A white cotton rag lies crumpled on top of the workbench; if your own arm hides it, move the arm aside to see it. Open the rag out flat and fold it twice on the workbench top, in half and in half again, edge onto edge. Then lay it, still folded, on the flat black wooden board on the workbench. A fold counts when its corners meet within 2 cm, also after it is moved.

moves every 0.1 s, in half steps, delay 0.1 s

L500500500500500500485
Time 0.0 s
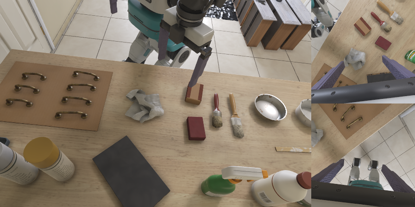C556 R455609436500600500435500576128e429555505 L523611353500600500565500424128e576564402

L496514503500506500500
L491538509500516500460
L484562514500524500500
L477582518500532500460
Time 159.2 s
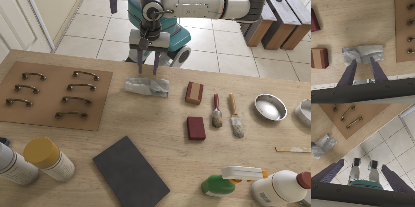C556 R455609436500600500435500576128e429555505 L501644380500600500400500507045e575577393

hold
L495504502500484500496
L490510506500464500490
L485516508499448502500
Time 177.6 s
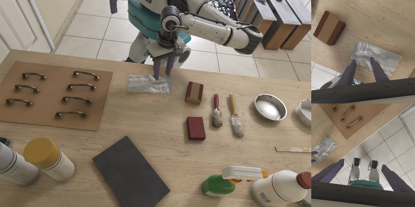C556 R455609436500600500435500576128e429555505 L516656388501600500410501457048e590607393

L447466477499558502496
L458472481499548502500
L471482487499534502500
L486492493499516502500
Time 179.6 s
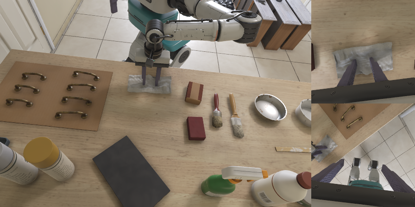C556 R455609436500600500435500576128e429555505 L505668386500600500400500501044e580593389

hold
L502512501501500498493
hold
L502512501500500500497
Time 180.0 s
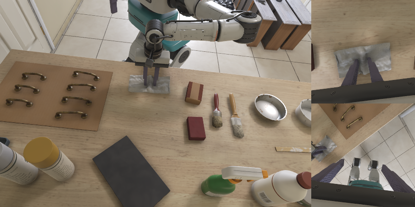C556 R455609436500600500435500576128e429555505 L505668386500600500400500501030e580593389

hold
hold
L502512501501500498493
hold
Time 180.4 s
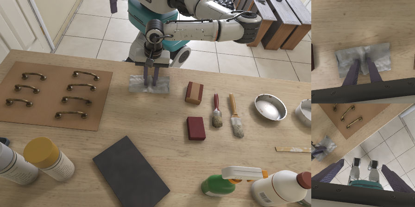C556 R455609436500600500435500576128e429555505 L505668386500600499400500501021e580593389

L502512501503500499493
hold
L504512502500500500497
hold
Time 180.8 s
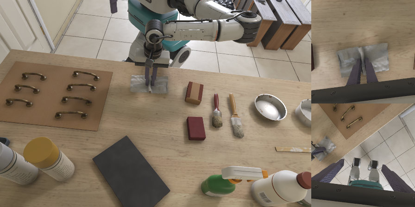C556 R455609436500600500435500576128e429555505 L505668386500600500400500501012e580593389

L504512502501500498496
hold
L502512501503500499497
hold
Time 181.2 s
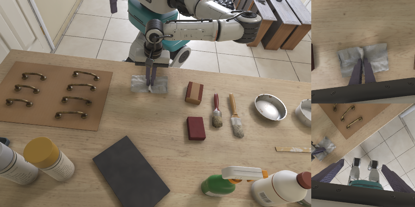C556 R455609436500600500435500576128e429555505 L505668386500600499400500501004e580593389

L502512501500500500497
hold
hold
L502512501503500499504
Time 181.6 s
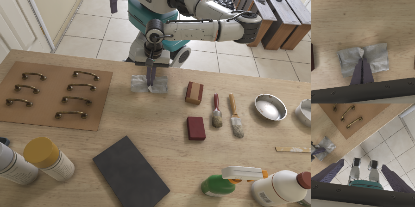C556 R455609436500600500435500576128e429555505 L505668386500600499400500501003e580593389

hold
hold
hold
hold
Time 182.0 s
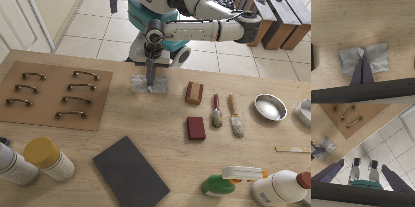C556 R455609436500600500435500576128e429555505 L505668386500600500400500501003e580593389

hold
hold
L499490497
L497468492
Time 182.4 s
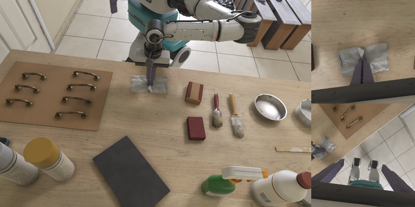C556 R455609436500600500435500576128e429555505 L505668386500600500400500501003e580593389

L495450488
L493444487e491482500
L488444480
L484444474
